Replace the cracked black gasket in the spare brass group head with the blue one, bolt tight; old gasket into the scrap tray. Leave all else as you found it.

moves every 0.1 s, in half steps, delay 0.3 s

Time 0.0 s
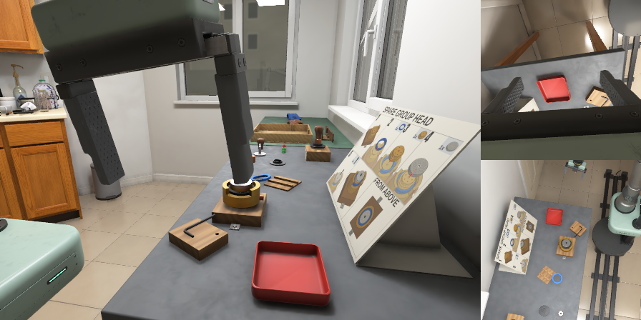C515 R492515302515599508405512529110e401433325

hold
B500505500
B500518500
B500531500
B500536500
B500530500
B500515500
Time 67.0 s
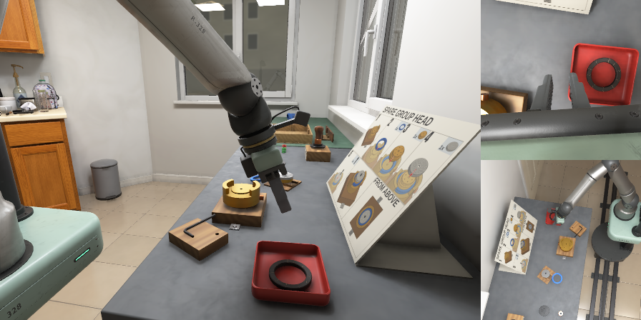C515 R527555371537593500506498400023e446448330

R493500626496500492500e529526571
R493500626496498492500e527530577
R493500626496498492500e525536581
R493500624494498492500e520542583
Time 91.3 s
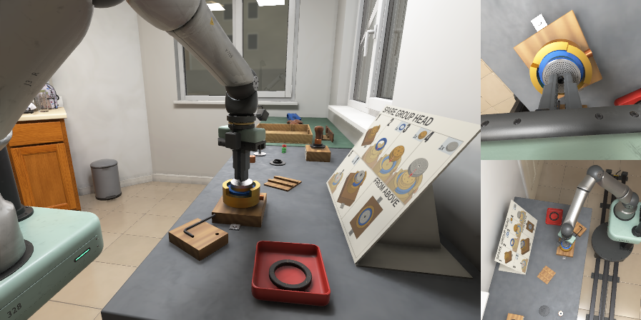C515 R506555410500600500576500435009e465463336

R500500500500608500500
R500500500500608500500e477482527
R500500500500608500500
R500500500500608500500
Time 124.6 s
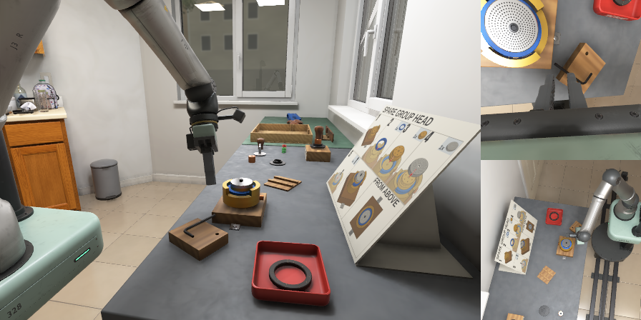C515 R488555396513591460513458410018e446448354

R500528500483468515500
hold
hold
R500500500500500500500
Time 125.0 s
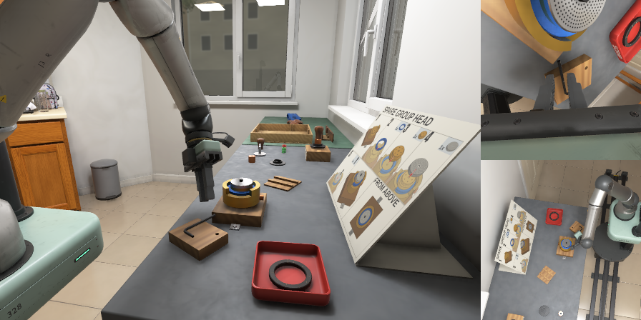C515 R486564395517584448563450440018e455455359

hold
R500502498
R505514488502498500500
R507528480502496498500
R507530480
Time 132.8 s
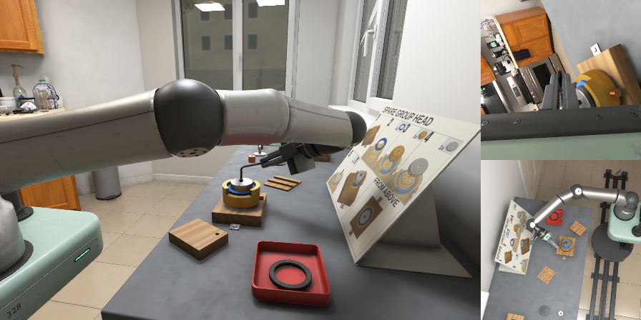C515 R520548422430548553528587460004e489508338

R508498498502510498500
R512500493502520498500
R513500489500524498500
R513500487500524498500e490486446
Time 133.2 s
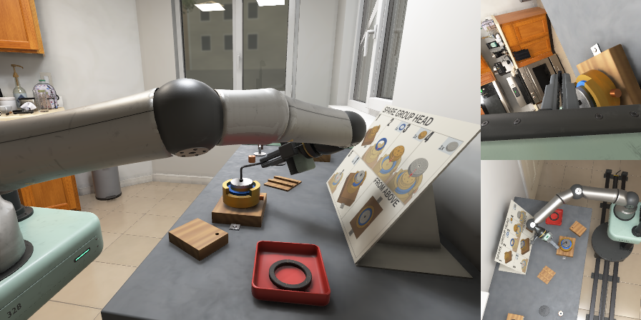C515 R520548422430548553528587459004e489508338

R513500487500522498500
R513502487502522500500
R511502486500524498500
R511500486500522498500
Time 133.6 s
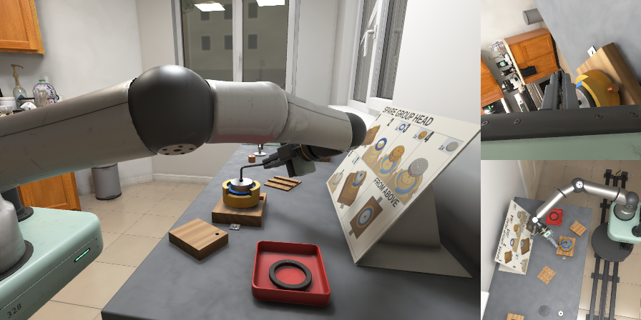C515 R522548419439548563522587455004e487504328

R508500492500514498500
R506502496
hold
hold
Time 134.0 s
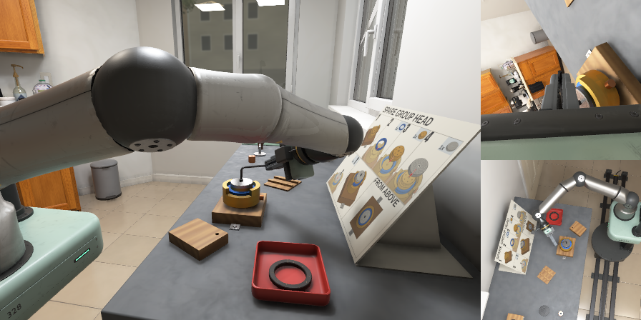C515 R523548416451547573514587453004e484501318

R507500488500518498500
R511500478500536498500
R509500472500542498500
R507500472498538500500
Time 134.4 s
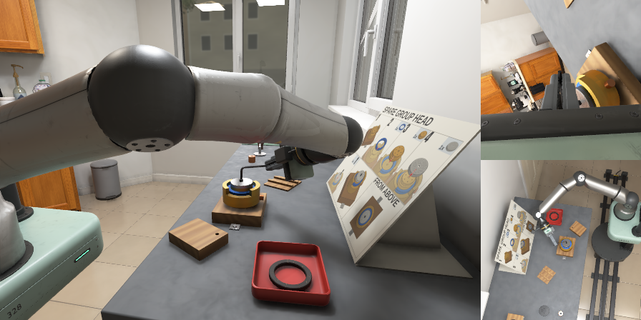C515 R523548416452547574513587452004e483501318

R505500470498538500500
R503500470498538500500
R499500468498538502500
R497500468500538502500
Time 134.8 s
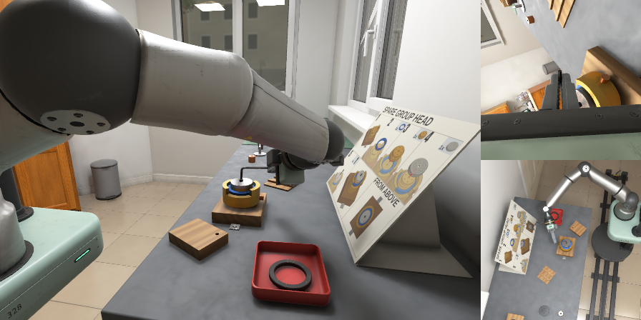C515 R524548411477548585499587451004e476494304

R495500470500538502500
R491498470498536502500
R489498470498536502500
R487498471500536504500
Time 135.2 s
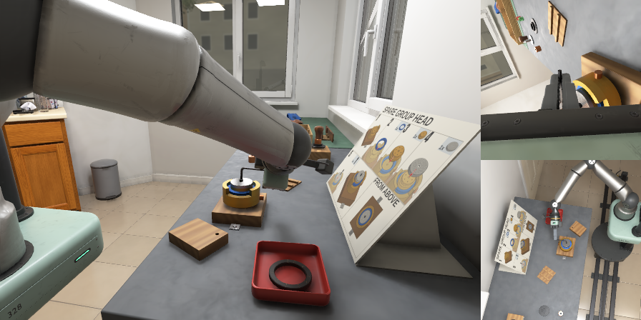C515 R524549406504547588485587454004e466487294

R485500473502536504500
R483500473502538504500
R479500475500538504500
R477500477500536504500
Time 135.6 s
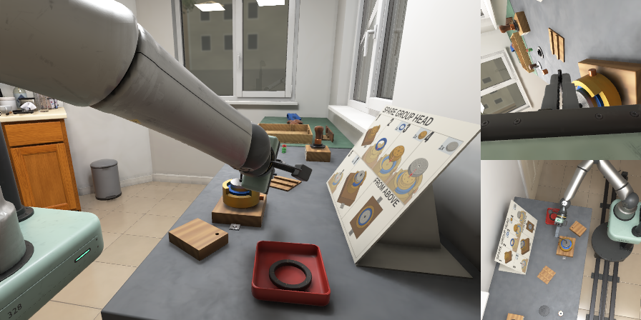C515 R523548401529548583473587459004e458482287

R475498479502536504500
R473498481502536504500e486482501
R471498483502536504500
R469500485502538504500
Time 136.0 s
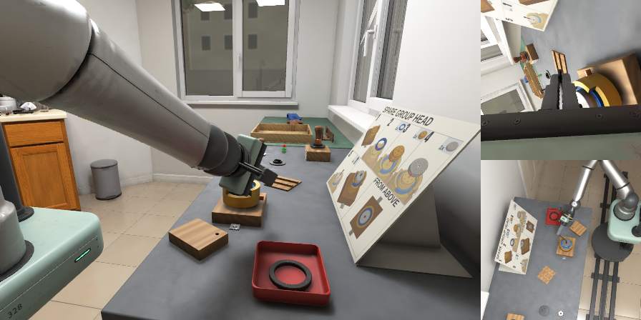C515 R519549396552548571462587469004e452480283

R469500487504538504500
R468500491504534504500
R476500495502520504500
hold
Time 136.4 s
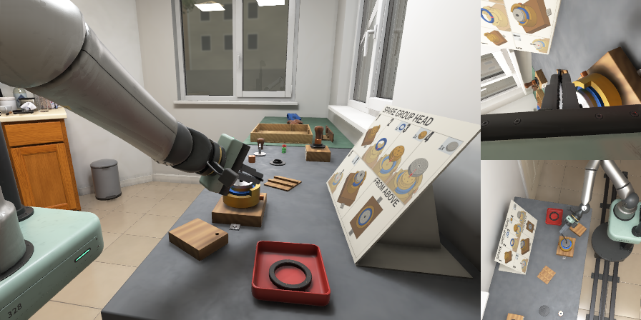C515 R515548393571547553455588481004e452476285

R488498501504502504500
hold
R488498501
R490498502504498502500
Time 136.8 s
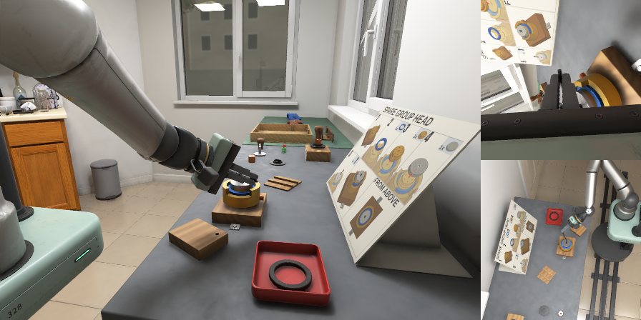C515 R513548392576548544453587487004e454474290

R498498506504484504500
R506498508504472504500
R506490508504478502500
R500480506502490500500
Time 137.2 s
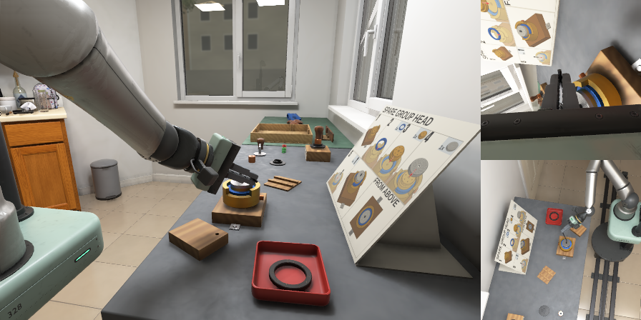C515 R513549392576548544453587486004e454474290

R502472500500486500500
R508468496500474500500
R507468488496456500500
R503474482492438500500
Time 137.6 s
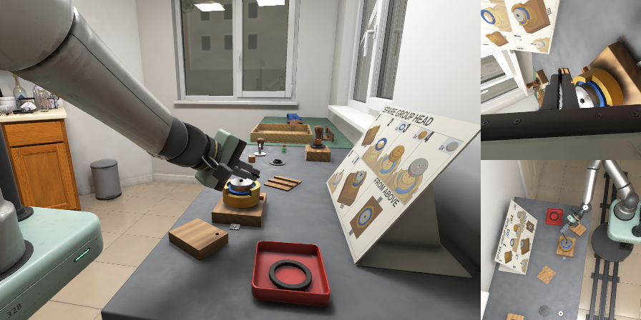C515 R514546394568548555454587480004e450474286

R499484484488430501500
R496492490482428503500
R490496500474430505500
R486496503468432503500
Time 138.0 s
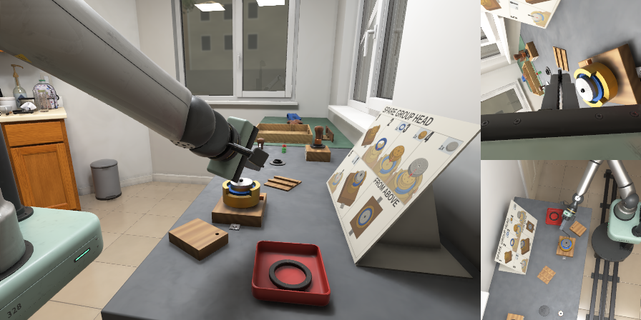C515 R515540391543551574465585461004e441468284

R480498509462434500500
R476502509456436500500
R468506511452440498500
R462508508448444494500
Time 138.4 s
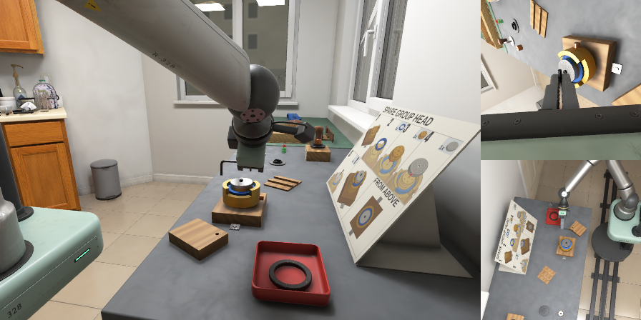C515 R512538390501568573492573432004e445462295

R458514504444450490500
R456520502443454486500e498474588
R452528496443456482500e490476582
R450538490441460477500e482474583
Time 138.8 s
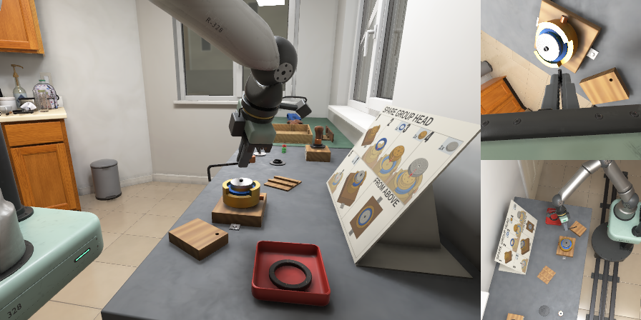C515 R505540392477590538528544415004e451456315

R454548488441466471500e482480585
R458558488443468468500
R468566493449472468500
R476570497455478468500
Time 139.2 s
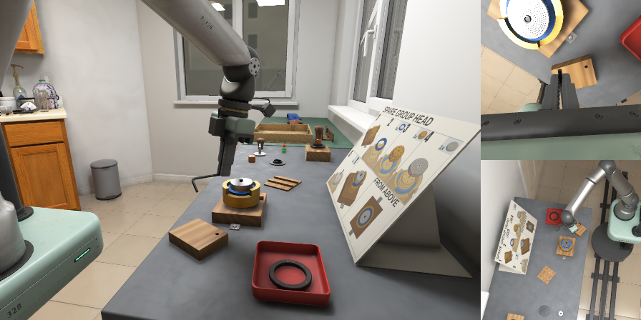C515 R494547390486598489558499418004e450450333

R486568499467486475500
R492556504481492483500
R496534502490496492500
R498510502498498496500
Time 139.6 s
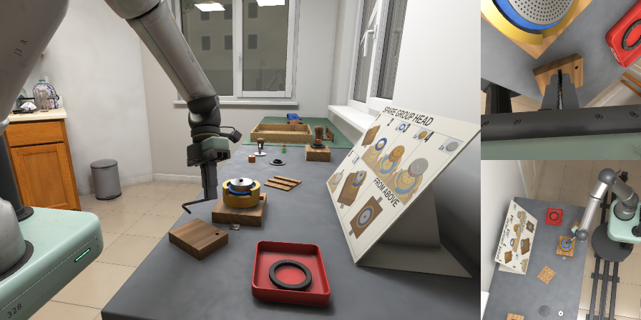C515 R488561389513588454566458438004e450451351

hold
hold
R500512500506494496500
R500520500512490491500
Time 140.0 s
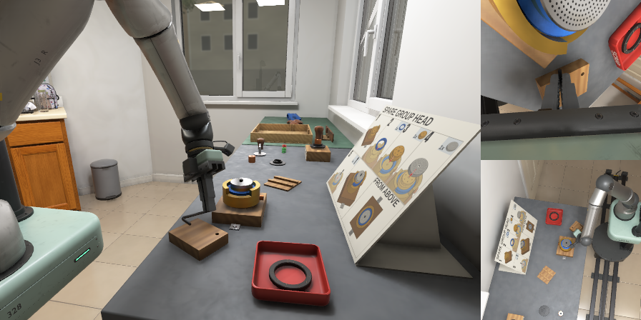C515 R488567389520584449565450443004e454455359

R500518500510492490500
R500512500506496494500
R500510500
R500508500502500500514
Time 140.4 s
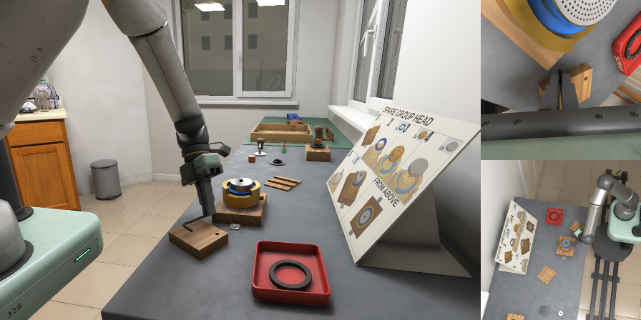C515 R488570389526585454565450443004e453454358

hold
hold
hold
hold
